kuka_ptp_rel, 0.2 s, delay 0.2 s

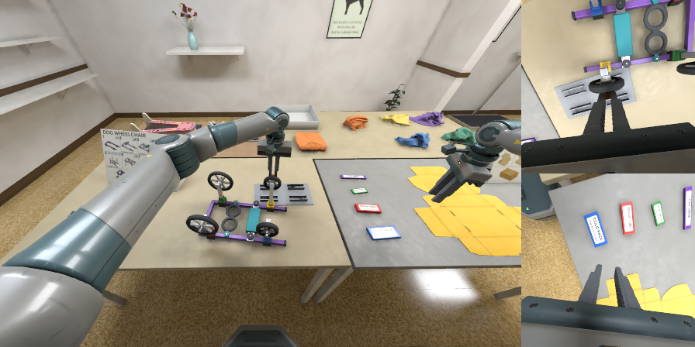R joints 111 73 -123 80 -82 79 -64, 553 -652 210, 0 0 -100, 93 -37 0, 27. L joints 81 2 -82 62 -101 92 52, 699 -58 182, 1 0 -100, 13 99 0, 12. Torso joints 805. Base. Head 0 43. Camera 139 -4 709, 73 0 -68, 0 -100 0

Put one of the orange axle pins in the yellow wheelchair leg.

R: PTP_REL {A1 -0.06, A2 -0.08, A3 -0.01, A4 -0.11, A5 0.05, A6 -0.03, A7 -0.05}
L: PTP_REL {A1 -0.63, A2 -0.13, A3 -0.32, A4 -0.47, A5 -0.39, A6 -0.65, A7 -0.29}
L: GRIP(0.0)
